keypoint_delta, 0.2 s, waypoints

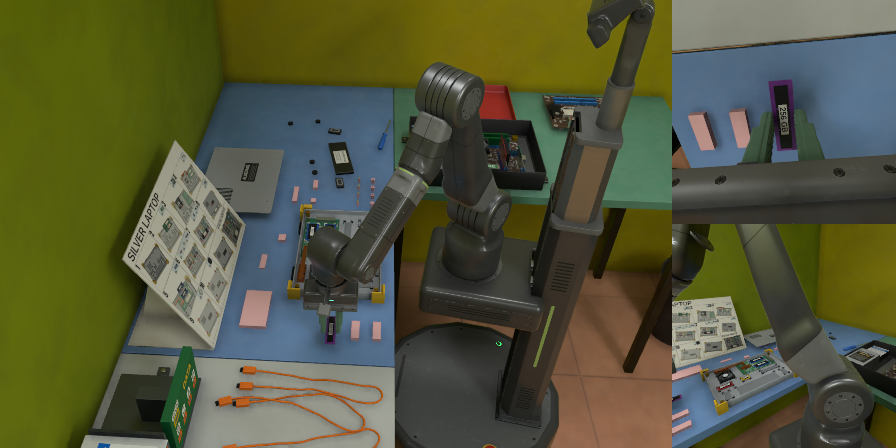R -7 1112 971, 0 100 0, -100 0 6, 20. Base. Camera 1151, 0 65 76, 100 0 0

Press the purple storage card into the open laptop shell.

R505479542480501500519501498 B500500500
